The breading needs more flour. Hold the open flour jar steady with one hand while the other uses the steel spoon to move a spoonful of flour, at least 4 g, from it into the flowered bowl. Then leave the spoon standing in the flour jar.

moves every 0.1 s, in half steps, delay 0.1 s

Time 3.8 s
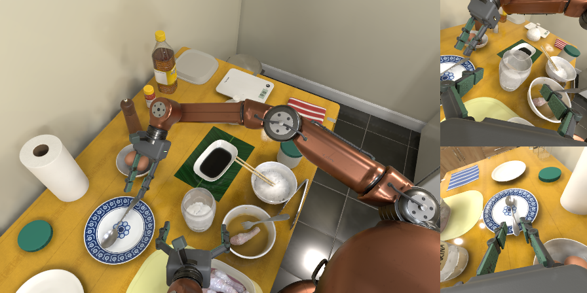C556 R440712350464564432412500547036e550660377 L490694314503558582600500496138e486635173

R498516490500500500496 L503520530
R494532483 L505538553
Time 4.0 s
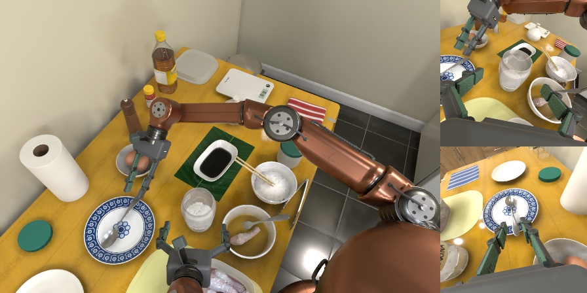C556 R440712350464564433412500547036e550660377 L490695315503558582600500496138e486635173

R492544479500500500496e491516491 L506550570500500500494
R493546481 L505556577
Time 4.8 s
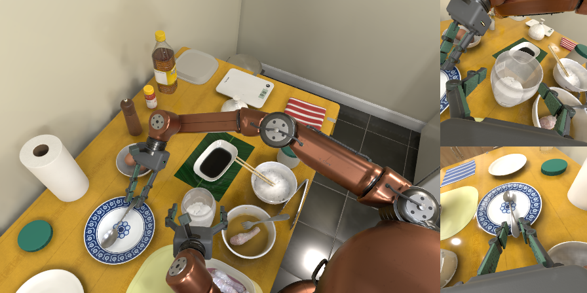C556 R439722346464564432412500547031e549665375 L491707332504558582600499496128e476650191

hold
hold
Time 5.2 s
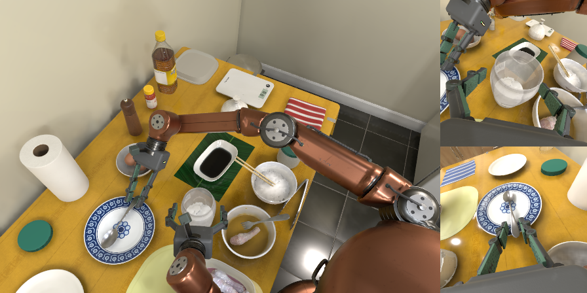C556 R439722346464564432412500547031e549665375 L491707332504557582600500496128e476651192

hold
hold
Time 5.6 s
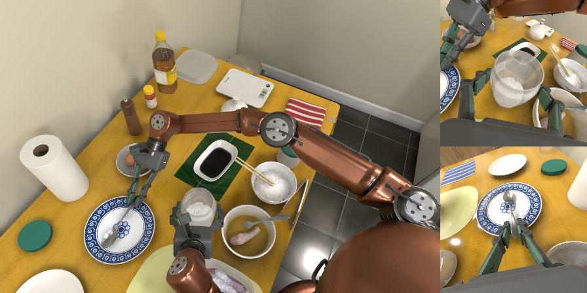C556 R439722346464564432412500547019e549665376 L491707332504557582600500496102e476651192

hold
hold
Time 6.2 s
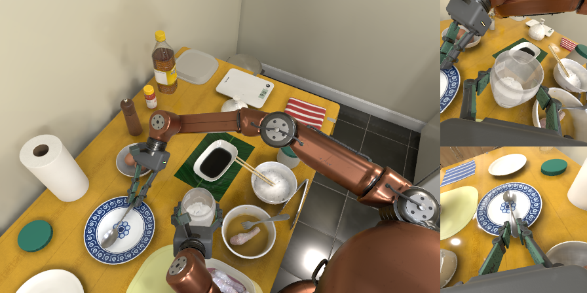C556 R439722346464564432412500547018e549665376 L491707332504557582600499496099e476650192

R514478524
R521482541
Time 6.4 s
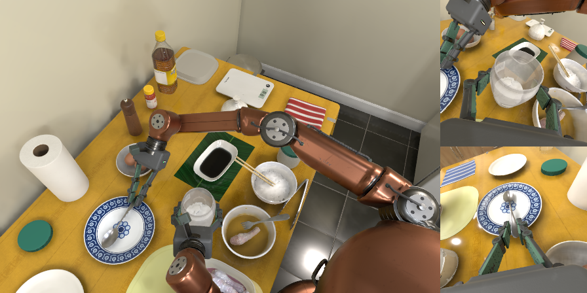C556 R439721346464564433412500547018e549664376 L491707332504557582600499496099e476650192

R523500540
R516514530
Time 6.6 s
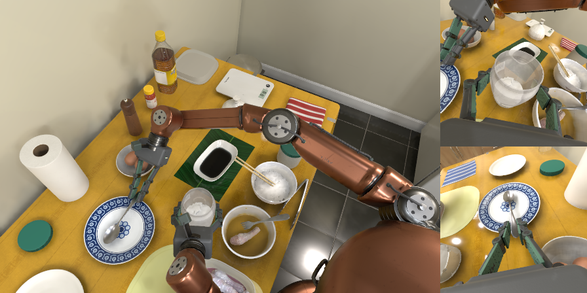C556 R441719350464565433412500547018e550663377 L491707332504557582600499496099e476651192

R509518514
R504514505500500500510
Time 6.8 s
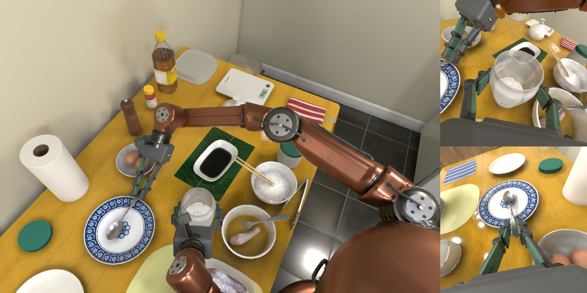C556 R442721352464564432412500547018e551664379 L491707332504557582600499496099e476650192

R500506500500500500508
R500502500
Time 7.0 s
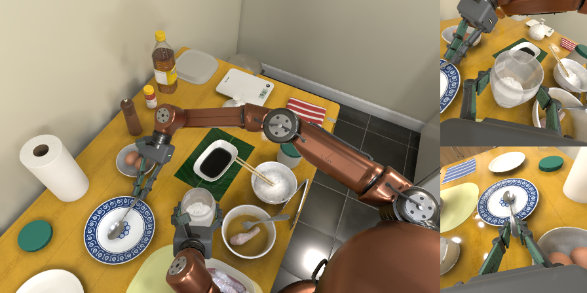C556 R442722352464564432412500547020e551665379 L491707332504557582600499496099e476650192

hold
R503502501
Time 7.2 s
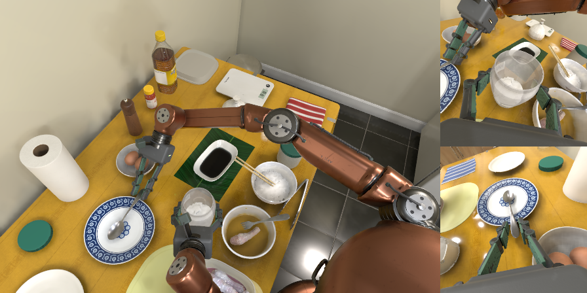C556 R442722352464564432412500547026e551665379 L491707332504557582600499496099e476650192

R506506508
R510512517
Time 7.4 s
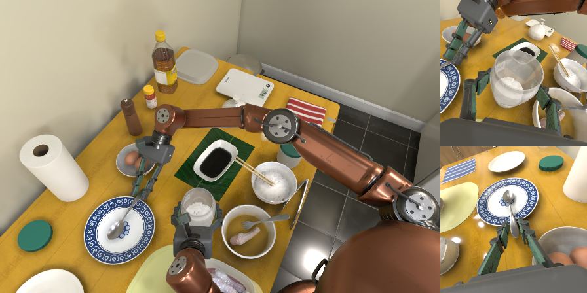C556 R442722352464564432412500547026e551665379 L491707332504557582600499496099e476650192

R509512515
hold
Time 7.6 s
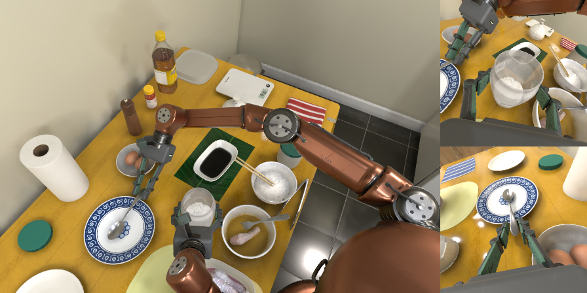C556 R443723354464564432412500547026e552665379 L491707332504557582600499496099e476650192

hold
hold
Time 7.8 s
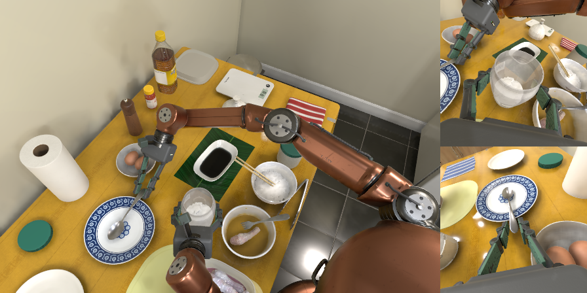C556 R443724355464564432412500547026e552666380 L491707332504557582600499496099e476650192

R501500502500500500474
hold
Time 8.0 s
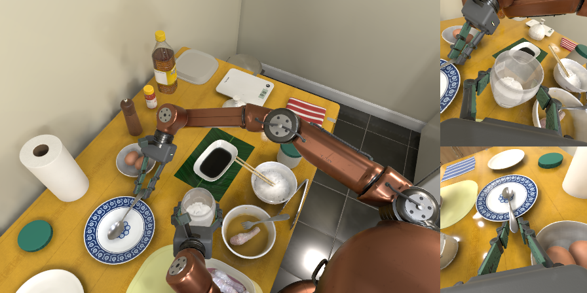C556 R443724354464564432412500547026e552666380 L491707332504557582600499496099e476651192

hold
hold
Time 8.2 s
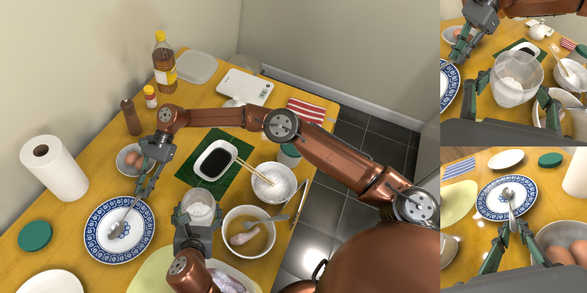C556 R443724355464564432412500547020e552666380 L491707332504557582600499496099e476650192

hold
hold
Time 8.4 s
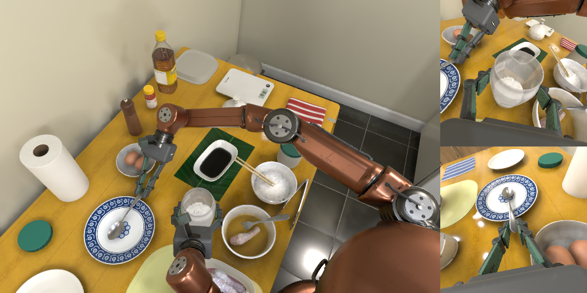C556 R443724355464564432412500547019e552666380 L491707332504557582600499496099e476650192

hold
hold
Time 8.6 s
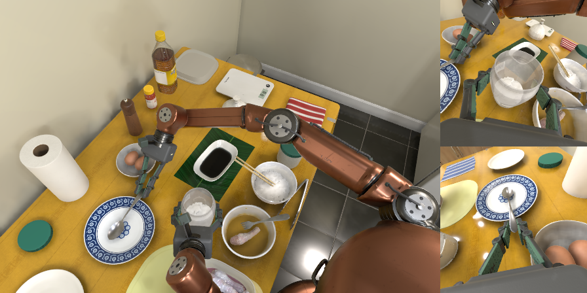C556 R443724355464564432412500547018e552666380 L491707332504557582600499496099e476650192

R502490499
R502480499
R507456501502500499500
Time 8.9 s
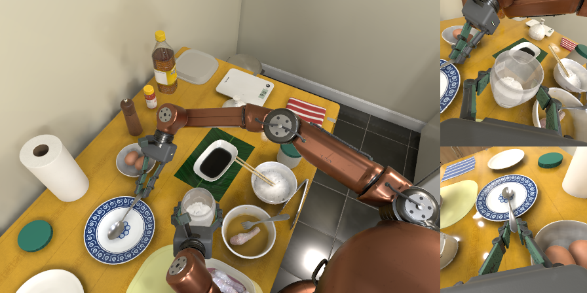C556 R443724355464564432412500547018e552666380 L491707332504557582600499496099e476650192

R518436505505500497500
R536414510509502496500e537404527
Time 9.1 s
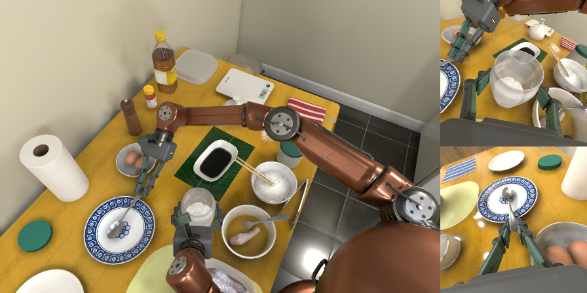C556 R444721355464565433412500547018e553665380 L491707332504557582600499496099e476650192

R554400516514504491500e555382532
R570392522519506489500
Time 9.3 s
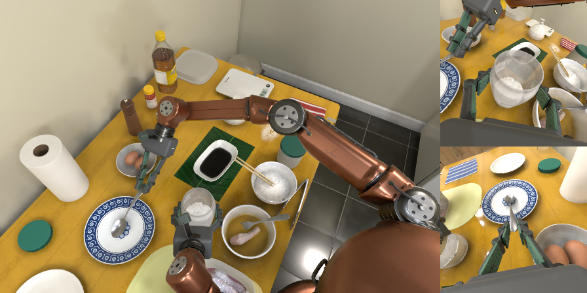C556 R446714356464567435412500548020e555659382 L491707332504557582600499496099e476650192

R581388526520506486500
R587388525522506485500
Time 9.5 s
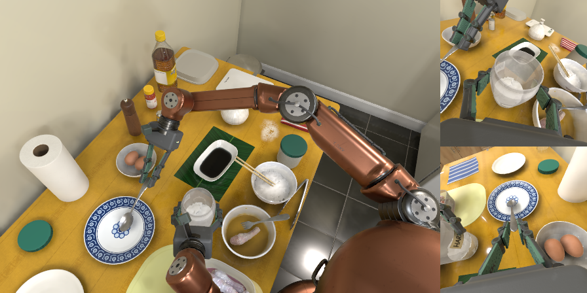C556 R451706357465571439413500549020e560649385 L491707332504557582600499496099e476651192

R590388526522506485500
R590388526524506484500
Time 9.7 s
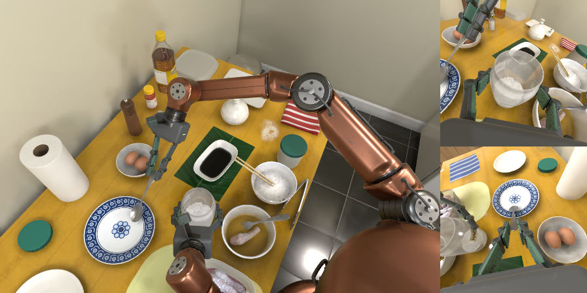C556 R458698359466575443414500551020e566639387 L491707332504557582600499496099e476650192

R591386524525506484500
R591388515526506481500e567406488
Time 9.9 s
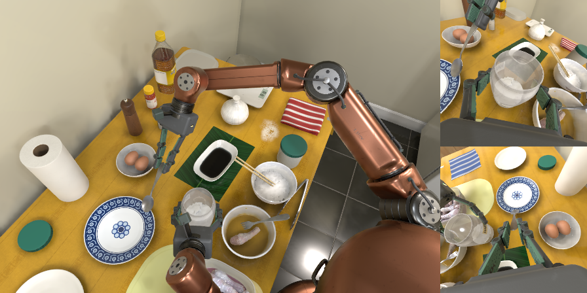C556 R465689361468580449415499553020e572631388 L491707333504557582600499496099e476650192

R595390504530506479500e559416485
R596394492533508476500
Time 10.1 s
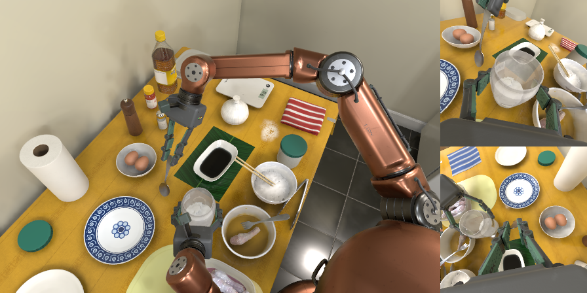C556 R472681363471584455416499554020e578623387 L491707333504557582600499496099e476650192

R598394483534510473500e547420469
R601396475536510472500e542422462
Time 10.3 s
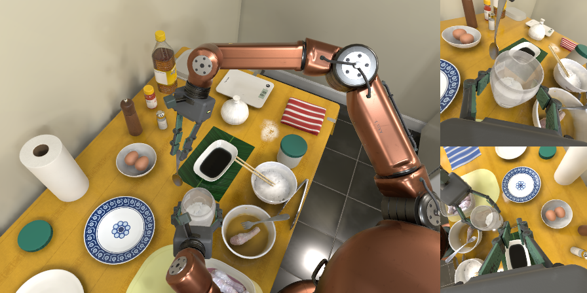C556 R479673362475589463417500556019e582617386 L491707333504557582600499496099e476651192

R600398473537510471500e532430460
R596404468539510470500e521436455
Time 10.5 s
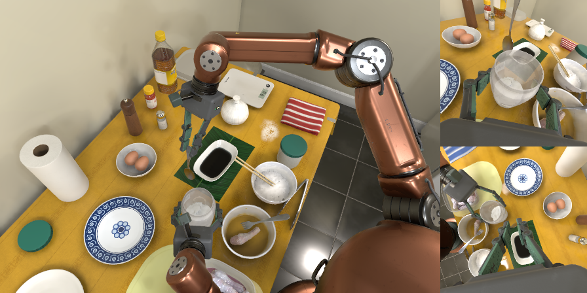C556 R486665360480594472419500558019e586610384 L491707332504557582600499496099e476651192

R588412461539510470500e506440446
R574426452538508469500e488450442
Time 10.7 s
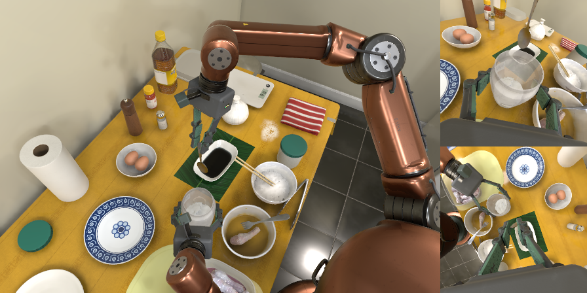C556 R494658358486597482420500560019e589605381 L491707333504557582600499496099e476651192

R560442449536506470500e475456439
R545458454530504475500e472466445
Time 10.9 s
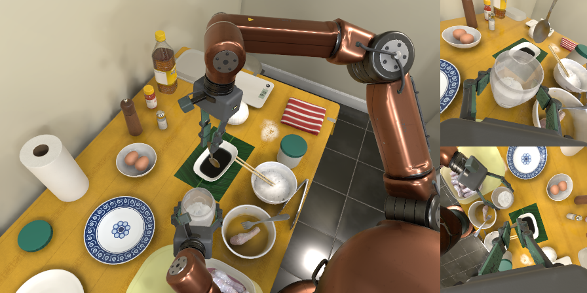C556 R500652354493599492422499562019e589601377 L491707333504557582600499496099e476651192

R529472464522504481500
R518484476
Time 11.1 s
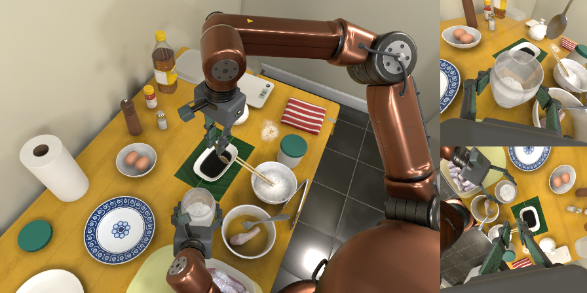C556 R503649351500600501422500563019e587598372 L491707332504557582600499496099e476651192

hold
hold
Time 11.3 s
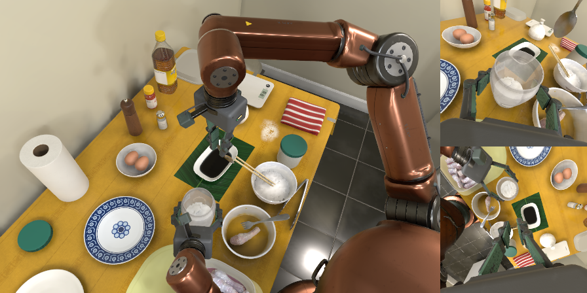C556 R504648349503600504423500564019e586597370 L491707332504557582600499496099e476651192

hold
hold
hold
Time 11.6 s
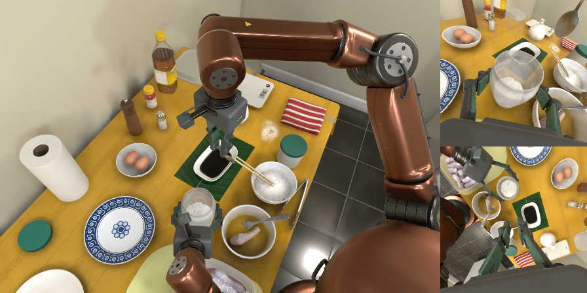C556 R504648349503600504423500564019e585596369 L491707332504557582600499496099e476651192

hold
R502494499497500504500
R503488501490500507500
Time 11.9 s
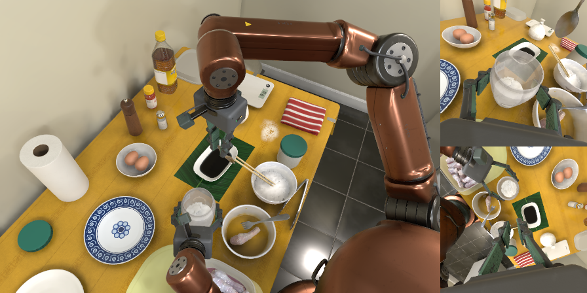C556 R504648349503600504423500564019e585596369 L491707332504557582600499496099e476651192

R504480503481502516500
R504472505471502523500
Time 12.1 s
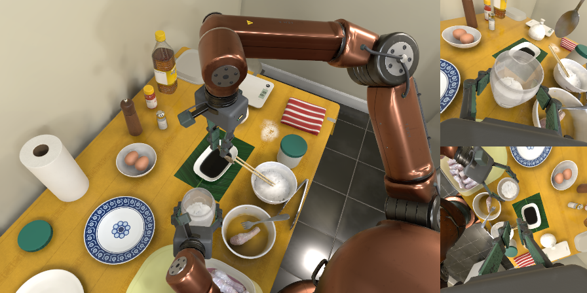C556 R505647349502600502423500564019e586596370 L491707332504557582600499496099e476651192

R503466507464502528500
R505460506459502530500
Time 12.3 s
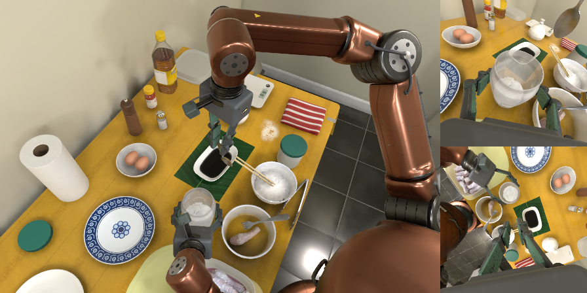C556 R505645349496600495423500564019e589597373 L491707332504557582600499496099e476651192

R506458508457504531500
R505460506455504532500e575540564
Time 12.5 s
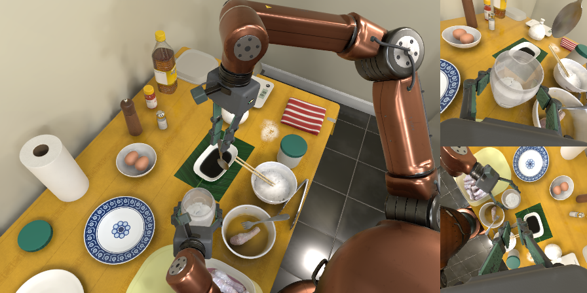C556 R505642350487598484424501565019e594600378 L491707332504557582600499496099e476650192

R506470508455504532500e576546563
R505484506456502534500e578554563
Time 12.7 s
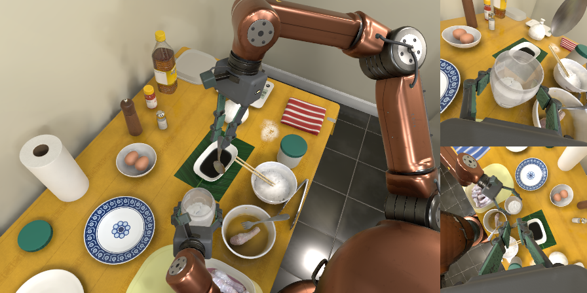C556 R505639350479594473424502565019e599603383 L491707332504557582600499496099e476650192

R504508505456502534500e582566565
R504530505456504534500
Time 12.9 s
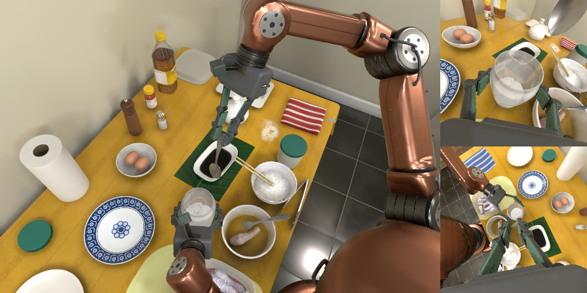C556 R506638351471588463424503566019e605606388 L491707332504557582600499496099e476651192

R505544502455504532500
R505550502459504530500
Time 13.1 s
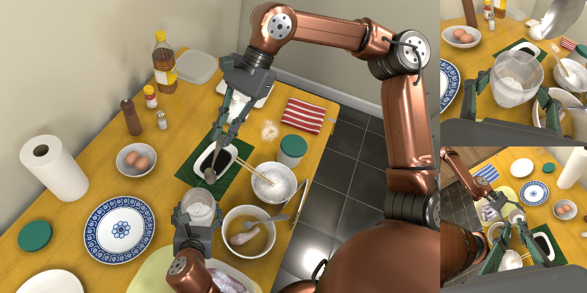C556 R506640351463580453425504566019e611612393 L491707332504557582600499496099e476650192

R505544502465502525500
R504534503475502518500
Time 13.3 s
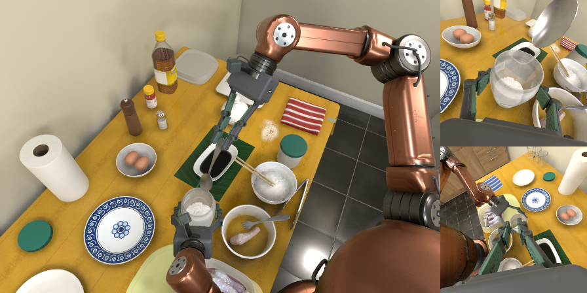C556 R506644351456571445425505566019e618618397 L491707332504557582600499496099e476650192

R503520501485500511500
hold
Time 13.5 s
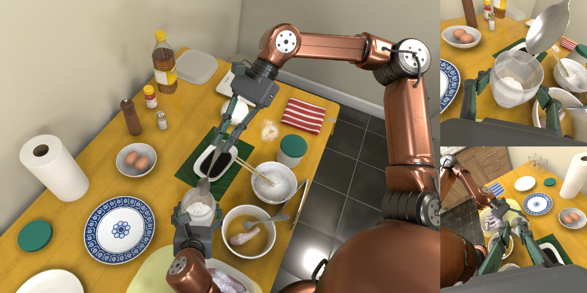C556 R506647351453565441425506566019e622623400 L491707332504557582600499496099e476650192

hold
hold
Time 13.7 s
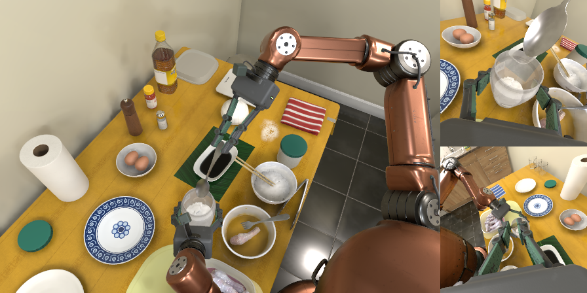C556 R506648351452564440425506566019e623624401 L491707332504557582600499496099e476650192

hold
R497512495499502498500
R493530490501504497500
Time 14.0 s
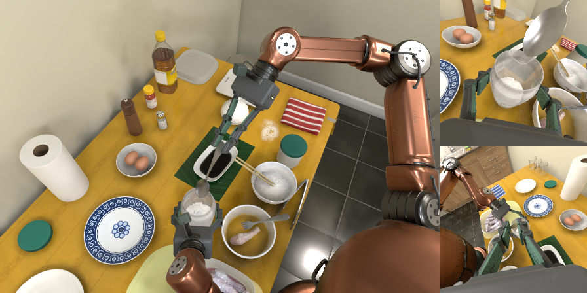C556 R506648351452563440425506566019e624625401 L491707332504557582600499496099e476650192

R487562482506504493500
R482588475511506490500e478498499
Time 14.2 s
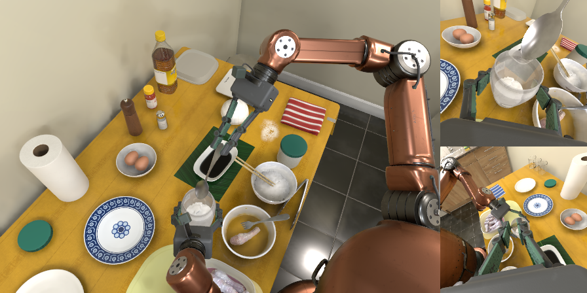C556 R506650351452564440426506567019e623625401 L491707332504557582600499496099e476650192

R477608471515504489500e465494497
R477614469516502488500e457490494
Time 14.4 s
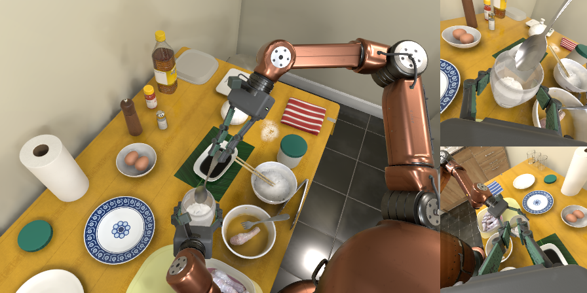C556 R504657349453567443427506568019e622625401 L491707332504557582600499496099e476650192

R478610473513502490500
R483600477
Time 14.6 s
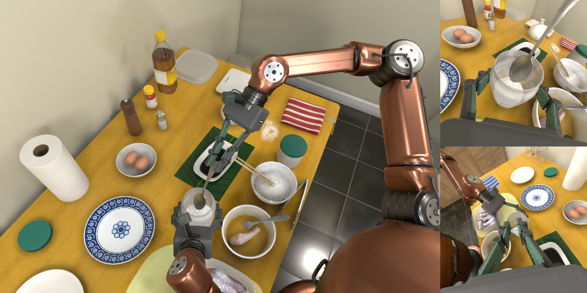C556 R502666346455571446427506568019e619624401 L491707332504557582600499496099e476651192

R487586482
R491576485498500501500
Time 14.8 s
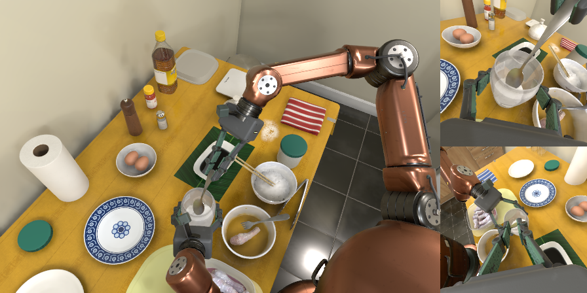C556 R501673345456573448428506569019e616624401 L491707332504557582600499496099e476650192

R491566486497500504500
R490560489495500504500
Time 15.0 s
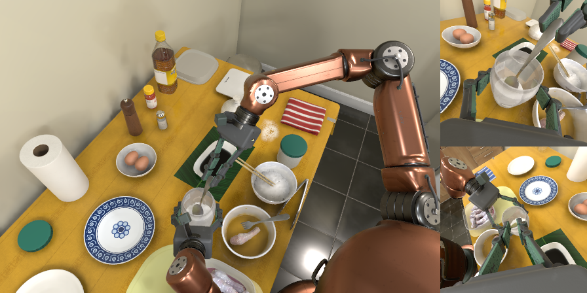C556 R500679343456573447428506569019e614626401 L491707332504557582600499496099e476650192

R493548490495500504500
R495536494
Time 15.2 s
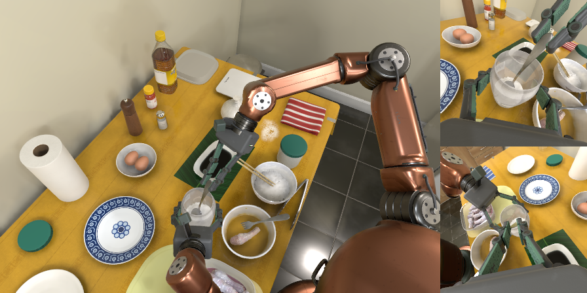C556 R499684343455571446428506569019e613628402 L491707332504557582600499496099e476650192

hold
R499510498
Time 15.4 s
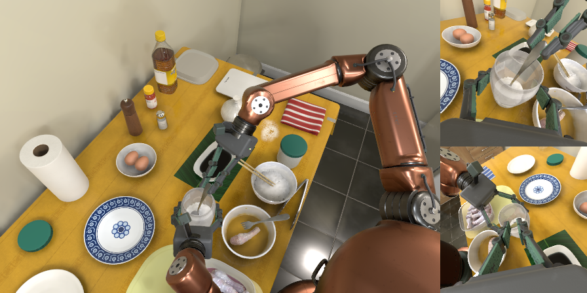C556 R499687342454570446428506569019e613630403 L491707332504557582600499496099e476650192

hold
R502500499500500500500
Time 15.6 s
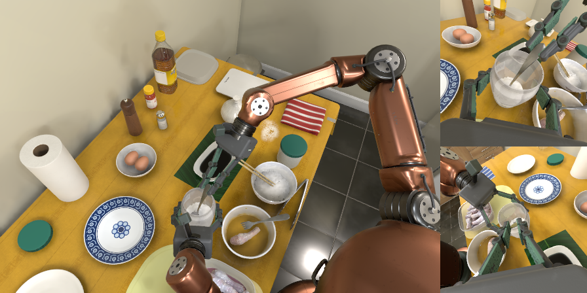C556 R499687342454570445427506569019e612630403 L491707332504557582600499496099e476650192

R502500499
hold
